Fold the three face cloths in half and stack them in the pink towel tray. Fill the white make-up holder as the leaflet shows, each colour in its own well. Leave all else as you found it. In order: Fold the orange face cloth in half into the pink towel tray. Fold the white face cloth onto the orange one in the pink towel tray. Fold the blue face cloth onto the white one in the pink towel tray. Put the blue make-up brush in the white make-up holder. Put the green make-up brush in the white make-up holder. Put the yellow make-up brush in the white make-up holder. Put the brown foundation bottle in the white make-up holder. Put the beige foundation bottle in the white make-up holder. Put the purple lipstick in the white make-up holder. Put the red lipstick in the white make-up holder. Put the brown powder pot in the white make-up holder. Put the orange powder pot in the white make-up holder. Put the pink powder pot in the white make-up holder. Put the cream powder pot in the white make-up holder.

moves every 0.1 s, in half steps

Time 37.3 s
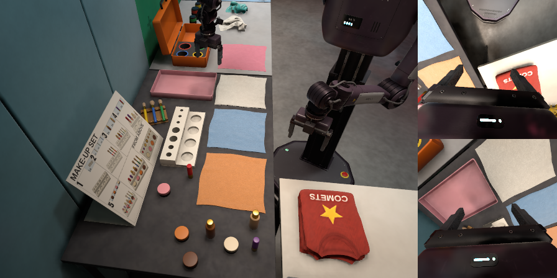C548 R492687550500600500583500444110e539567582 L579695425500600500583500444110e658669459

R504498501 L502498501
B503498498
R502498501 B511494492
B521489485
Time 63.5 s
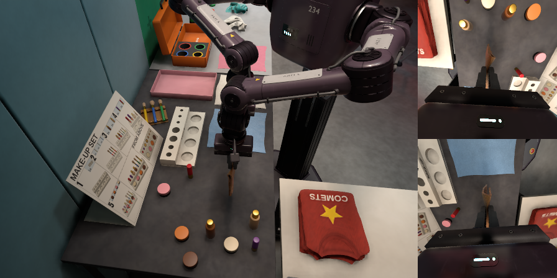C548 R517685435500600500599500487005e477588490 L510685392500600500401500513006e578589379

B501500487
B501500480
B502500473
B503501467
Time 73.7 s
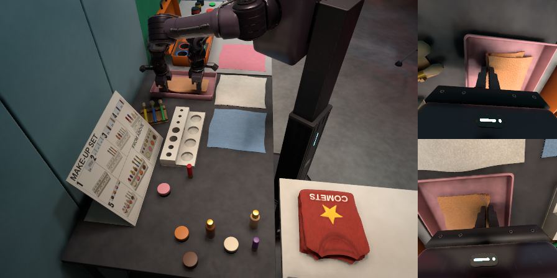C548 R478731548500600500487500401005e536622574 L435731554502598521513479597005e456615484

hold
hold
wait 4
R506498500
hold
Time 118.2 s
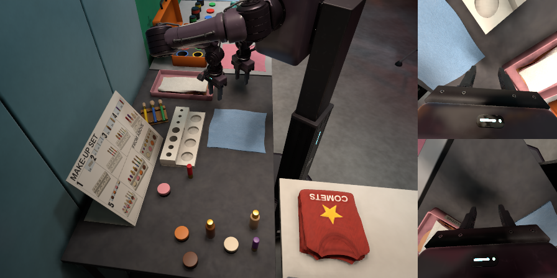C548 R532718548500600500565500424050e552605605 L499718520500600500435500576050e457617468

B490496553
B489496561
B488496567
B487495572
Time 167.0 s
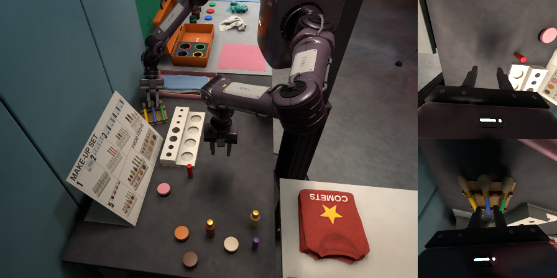C548 R425724512500581441596517524026e483618573 L502698417500600500401500513044e542596364

R503504497
R504508495500500500500
R503510491
R502514488
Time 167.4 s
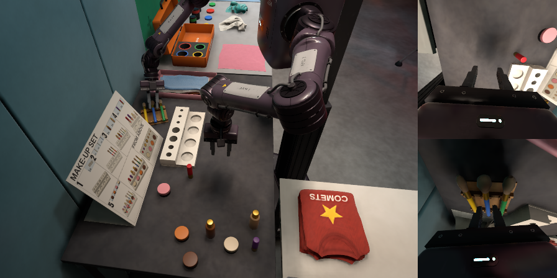C548 R425726511501581441595517525022e483620572 L502698417500600500401500513044e542596364

R502516488
R503514491
R503512491
R503510492
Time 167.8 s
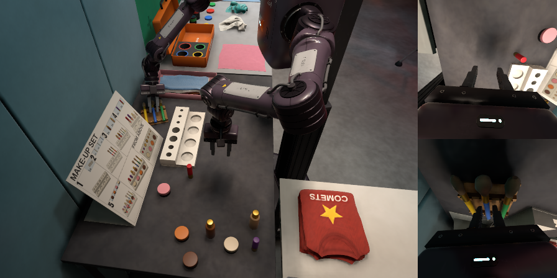C548 R425730508500581441595517524022e483623568 L502698417500600500401500513044e542596364

R503508492
R501506496
R503502499
hold
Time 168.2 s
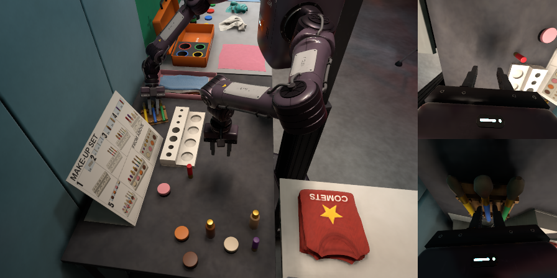C548 R425732507501581441595517525022e483624566 L502698417500600500401500513044e542596364

hold
R502498501499500502495
hold
hold
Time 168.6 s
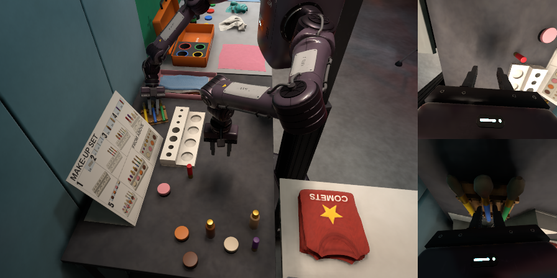C548 R425732507500580441595518524022e483624567 L502698417500600500401500513044e542596364

hold
R503498503500500500495
hold
R502498501500500500496
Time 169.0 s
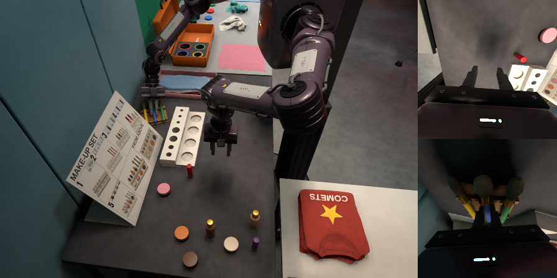C548 R425732507500580441595518524012e483624567 L502698417500600500401500513044e542596364

hold
R504498501500500500497
R504498501500500500497
R502498501500500500497
R502498501500500500505
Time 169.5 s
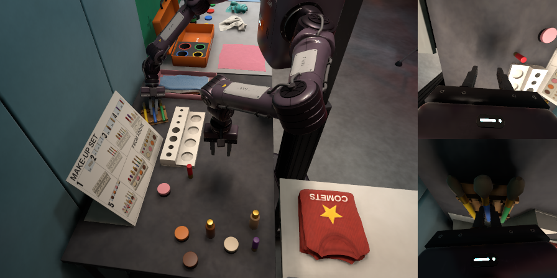C548 R425732507500581441595518524012e483624567 L502698417500600500401500513044e542596364

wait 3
R504494501
R504488501
R506478502
R508470503
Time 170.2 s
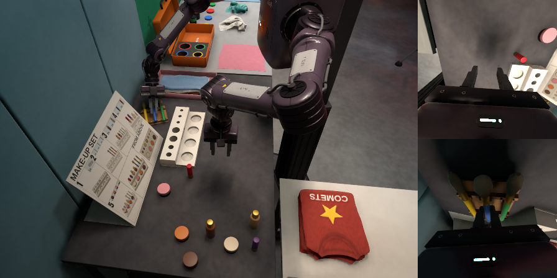C548 R425729507500581441595518524012e483622569 L502698417500600500401500513044e542596364

R510462502
R511460500502498501500
R512466496505490510500
R515476495510482521500
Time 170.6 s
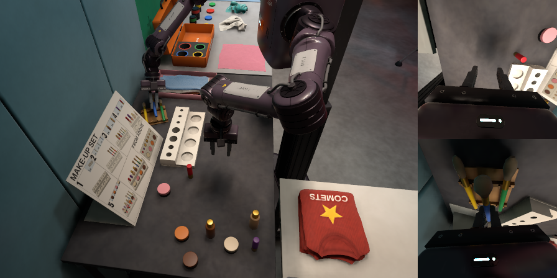C548 R427722506499582442594521528012e483616574 L502698417500600500401500513044e542596364

R513482494513480524500
R514482492513480524500
R514482492513480524500
R515482493513480524500
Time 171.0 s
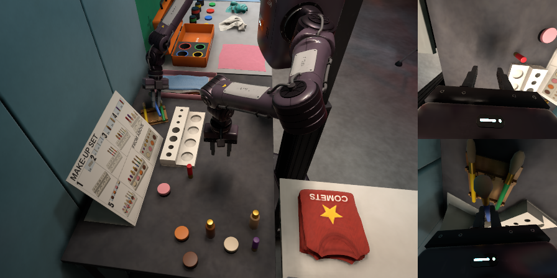C548 R430718505492586450583534544012e483609577 L502698417500600500401500513044e542596364

R515482493513478524500
R514482490512478526500e501486504
R514482490512480526500e502496507
R514482490511480523500e504494508
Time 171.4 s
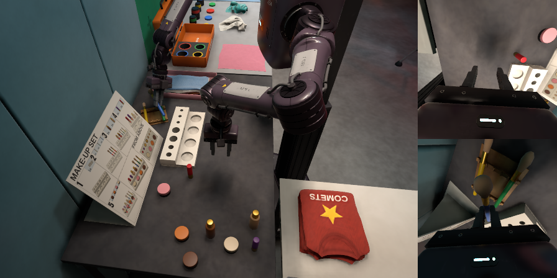C548 R433714503483588456567543561012e483605579 L502699417500600500401500513044e542596364

R514482490511480523500e502492505
R516484491513480524500e502498505
R516484491512480526500e502502505
R515484488512478526500e500500500
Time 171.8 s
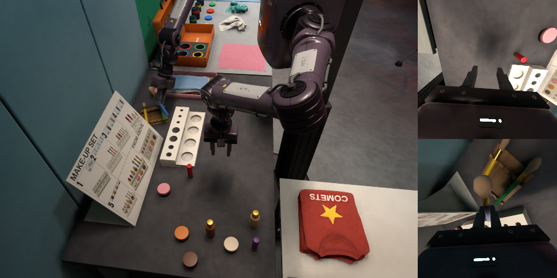C548 R436711500473588461547548574012e484604581 L502699417500600500401500513044e542596364

R515484488513478524500e497490497
R517486489513480524500e497492497
R517486489512480526500e499498497
R519488488512480526500e502510501
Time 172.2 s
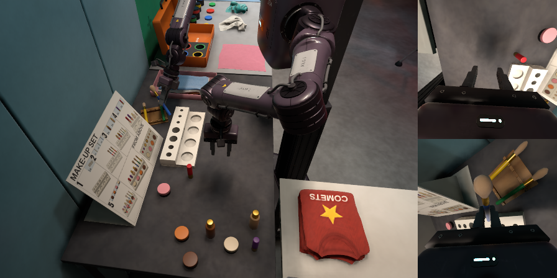C548 R439708498462585464525547585012e484603581 L502698417500600500401500513044e542596364

R519488488513480524500
R517490489513480524500
R516488487510480525500e499504497
R517490487510480525500e503514503
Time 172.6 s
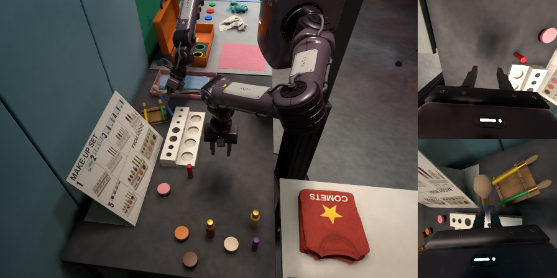C548 R442705494452581465503541591012e484603581 L502698417500600500401500513044e542596364

R519492488513480524500e501514498
R521492489513478524500e503518499
R519490488512478526500e503516503
R520492486512480526500e504522501
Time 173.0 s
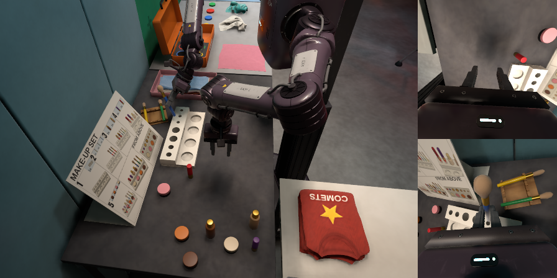C548 R446704491443574464480530593012e485607581 L502698417500600500401500513044e542596364

R520492486512480526500e503520499
R520492486510480525500e501518496
R521492484510478525500e501518496
R522492487513478524500e499516491
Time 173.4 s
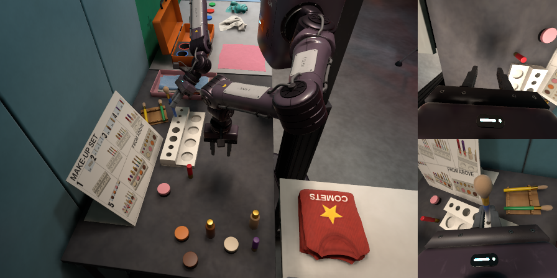C548 R450702488436566461461516591012e485611581 L502699417500600500401500513044e542596364

R519494488513480524500e497516486
R517498489511480523500e495516483
R514506492508486518500e495516483
R511512493505492510500e498522487
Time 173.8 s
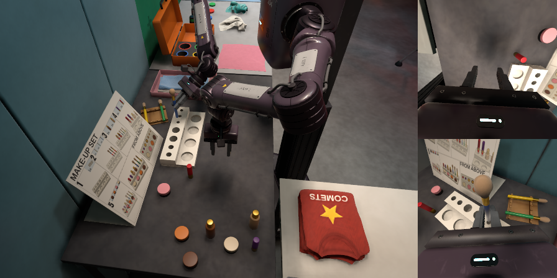C548 R454702485432559457448501585012e484614578 L502699417500600500401500513044e541596364

R507516498e504524495
R504516501e506522500
R502512501e508520503
R502508501e507516505
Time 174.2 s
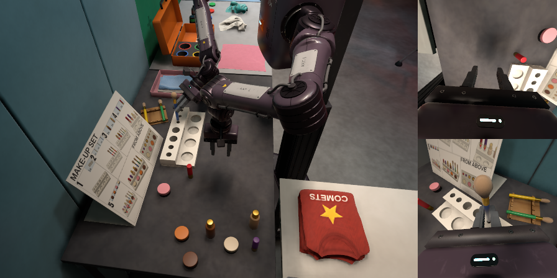C548 R455706484431558456446500584012e486619578 L502698417500600500401500513044e542596364

Re505508504
R503500503
R501498503499500502500
hold
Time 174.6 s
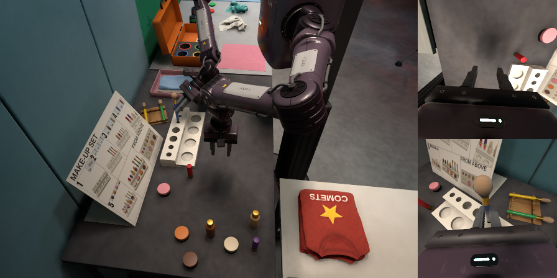C548 R455706485431558456446500584012e486620578 L502698417500600500401500513044e542596364

hold
R502502501
R502506501e507514505
R502510501e510518508
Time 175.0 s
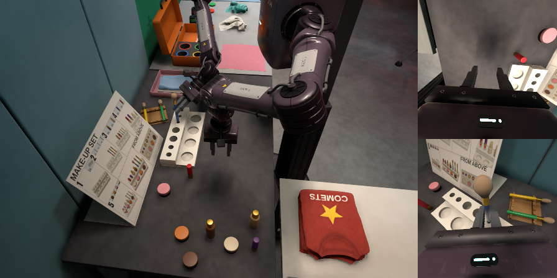C548 R454707484431557456446500584012e487621578 L502699417500600500401500513044e542596364

R501512503e511520506
R501512503e509518503
R502510501e509516503
R502510501e509516503
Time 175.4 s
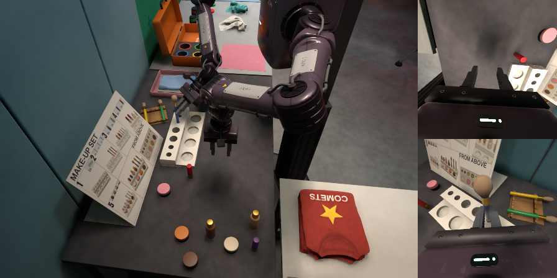C548 R454710484431558456446500584012e489625579 L502698417500600500401500513044e542596364

R501508503e508514503
Re505508504
R502500501
hold
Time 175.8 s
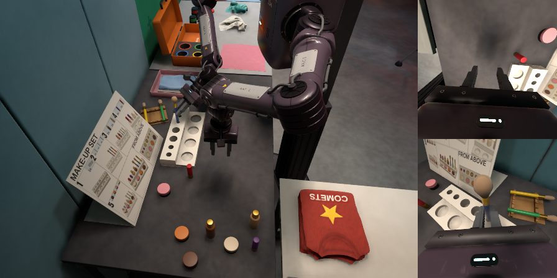C548 R454711484431557456446500584012e490627580 L502698417500600500401500513044e542596364

hold
R504504501
R504512501e508514501
R502516501e512522502
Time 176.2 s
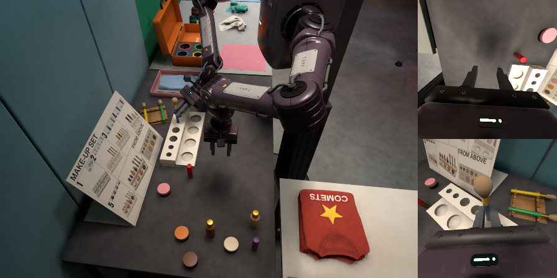C548 R454713484431557456446500584012e491629580 L502698417500600500401500513044e542596364

R501516503e511520500
R501518503
R502516501
R504514501
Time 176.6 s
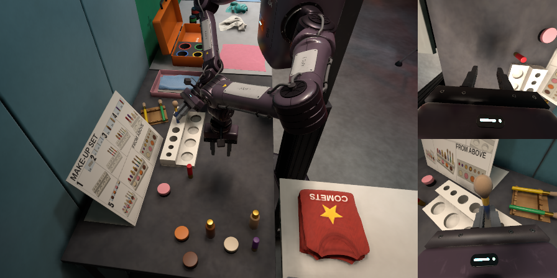C548 R454717484431557456446500584012e492632579 L502698417500600500401500513044e541596364

R501510503
R502508501
R504506501
R501504503
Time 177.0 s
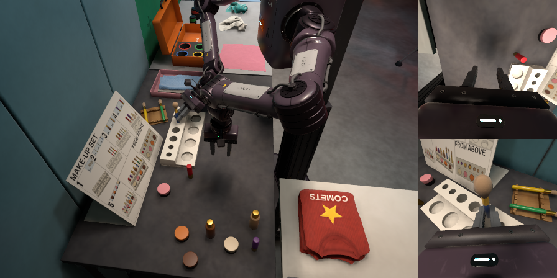C548 R454718484431557456446500584012e492633578 L502698417500600500401500513044e541596364

hold
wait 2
R501506503
R501508503
R501510503
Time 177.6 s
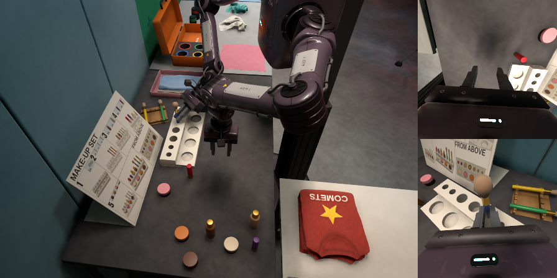C548 R454718484430557456446500584012e492633578 L502698417499600500401500513044e541596364

hold
hold
R501508503
R501504503
R501502503
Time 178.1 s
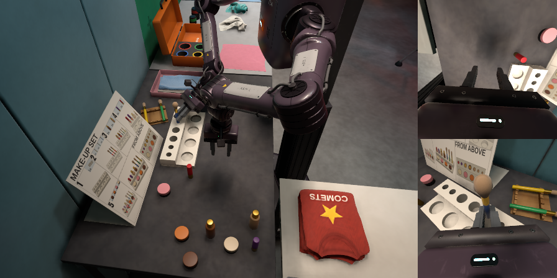C548 R454718484431557456446500584012e492633578 L502699417500600500401500513044e541596364

R501500503
R502496501
R502494501
hold
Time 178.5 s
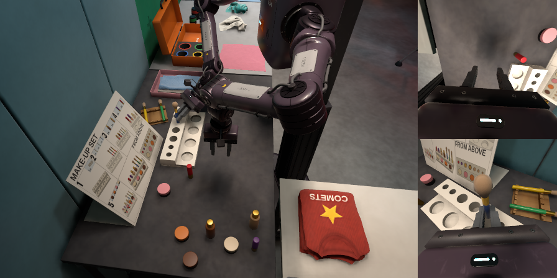C548 R454718484431558456446500584012e492633578 L502698417500600500401500513044e541596364

hold
hold
R501500503
R501502503500500500514
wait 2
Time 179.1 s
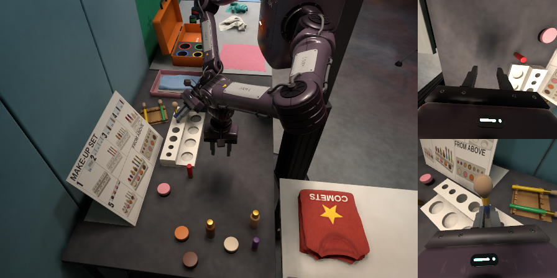C548 R454718484431558456446500584012e492633579 L502698417500600500401500513044e541596364

R504500501
hold
hold
hold
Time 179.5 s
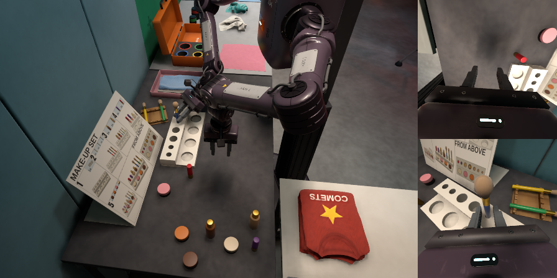C548 R454718484431558456446500584026e492633578 L502698417500600500401500513044e541596364

hold
hold
R505496504
R509492505
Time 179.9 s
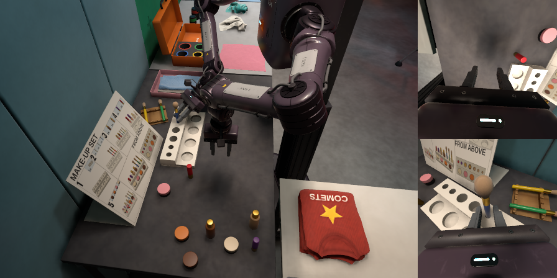C548 R455718484431558456446500584026e493633579 L502698417500600500401500513044e541596364

R516486510
R522482516e511496523
R524476522e522502533
R525474526499502497500
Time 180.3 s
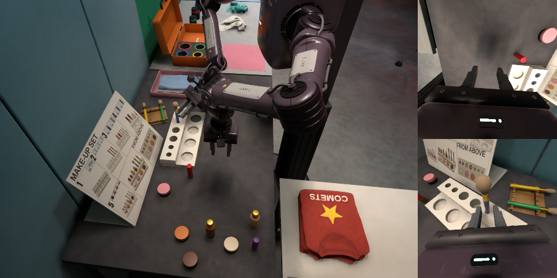C548 R459714487431558456446500584026e495632584 L502699417500600500401500513044e542596364

R513480528493510489500
R500486530490518481500
R490490533487520476500
R485492535486520474500
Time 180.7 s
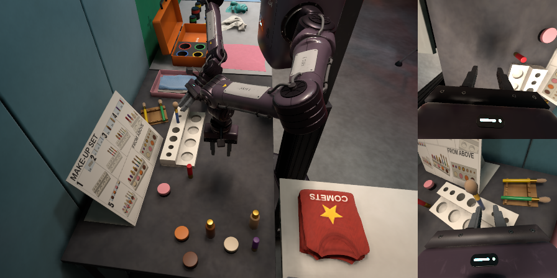C548 R459711494434564460457512589026e499629592 L502698417500600500401500513044e541596364

R485492535486522474500
R488490534488522474500
R488490534488522474500
R485490535488522474500
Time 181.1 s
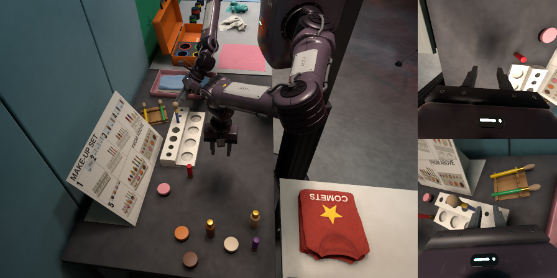C548 R456709501441572464477528593026e503625599 L502698417500600500401500513044e541596364

R486490533488520474500
R486490533488520474500
R486492531486522474500
R486494531486522474500
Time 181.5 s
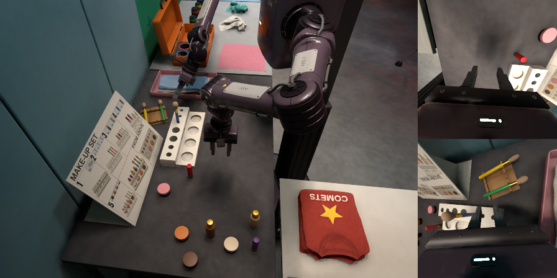C548 R452707509451580465499540592026e506621602 L502698417500600500401500513044e541596364

R487496529488522474500
R486496527488522474496
R485500522488522474500
R486502521488522474500
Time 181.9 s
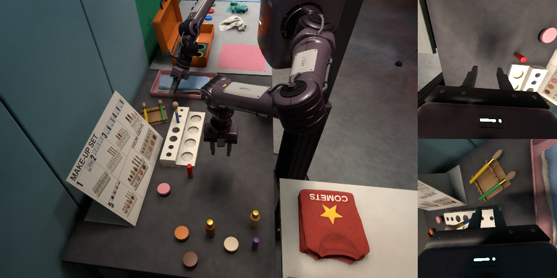C548 R449707515461585464523546586026e506619603 L502698417500600500401500513044e541596364

R486502516487522476500
R487504512487520476500
R488506510488520474500
R488506510486522474500
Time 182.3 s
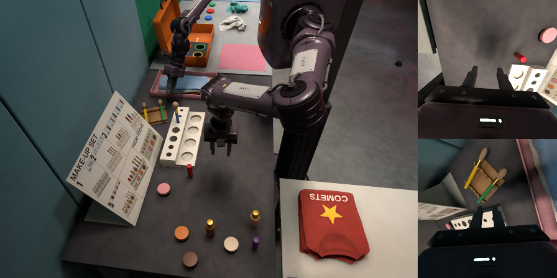C548 R445708518472588461546547575022e505619602 L502698417500600500401500513044e542596364

R488508509487522476500
R487508506487522476500e484502486
R487510506488522474500
R485510505488520474500
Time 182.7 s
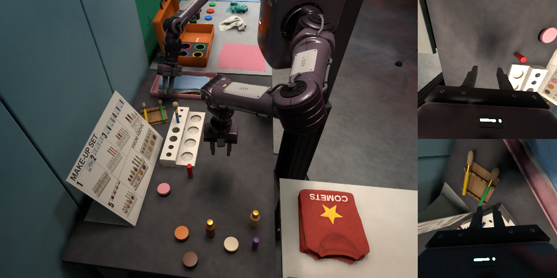C548 R442710519482588457567543561022e502620600 L502698417500600500401500513044e542596364

R488512504486520474500
R488512504485522476500
R486512503487522476500
R486510503488522474500
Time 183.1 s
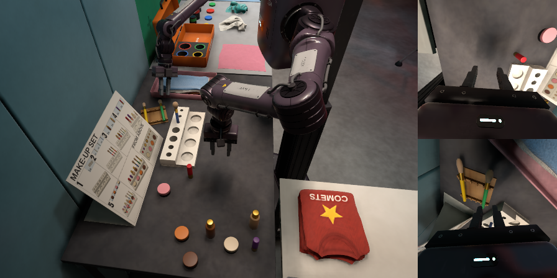C548 R438713520492586450583534544022e500623596 L502698417500600500401500513044e542596364

R489512500488522474500
R491512497487520476500
R491516497490518479500
R489518494493514485500
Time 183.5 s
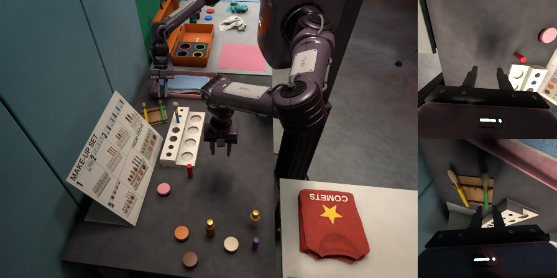C548 R435717520499582443594520528022e497626591 L502698417500600500401500513044e542596364

R494524487495508492500
R498530482
R501528481
R502522484
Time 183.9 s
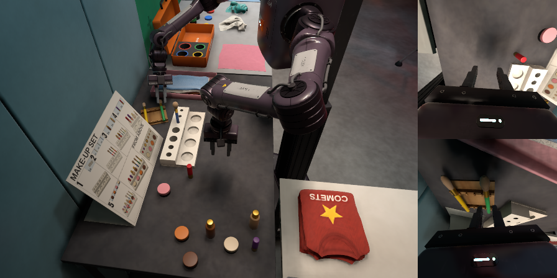C548 R434723516500581441596517524022e495630585 L502698417500600500401500513044e542596364

R502516488
R503510492
hold
hold
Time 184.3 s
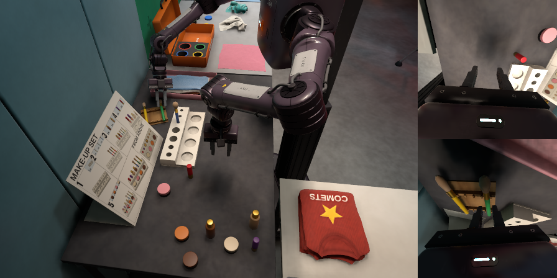C548 R434726514500581441596517524022e494632583 L502698417500600500401500513044e542596364

hold
R503500499
R503504497
R505508493
R503512491
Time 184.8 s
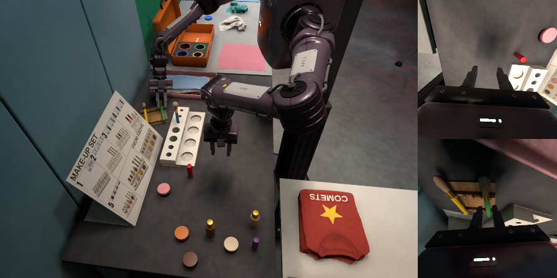C548 R434727513500581441596517524022e494632582 L502698417500600500401500513044e542596364

R503514491
R504514489
R502514488
R501510492
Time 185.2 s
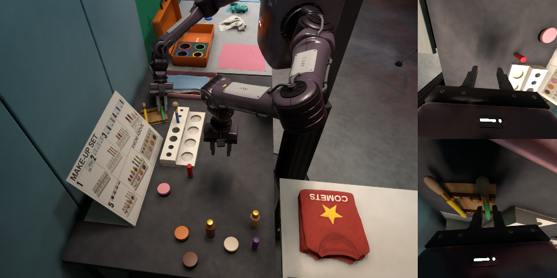C548 R435730510500581441596517524022e493634579 L502698417500600500401500513044e542596364

R502506494
hold
R503500499
hold
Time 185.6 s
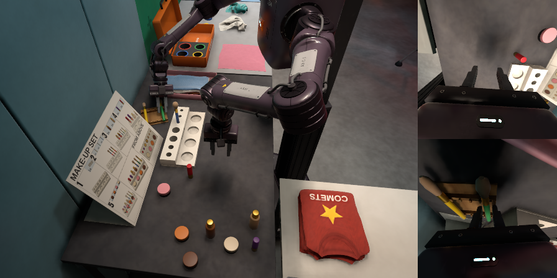C548 R435732509500581441595517524022e493635578 L502698417500600500401500513044e542596364

hold
hold
R502498501500500500495
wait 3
R502498501500498500495
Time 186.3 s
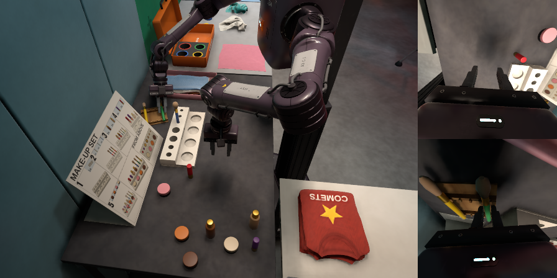C548 R435732509500581441596517524017e493635578 L502698417500600500401500513044e542596364

hold
R502498501500500500496
hold
R504498501
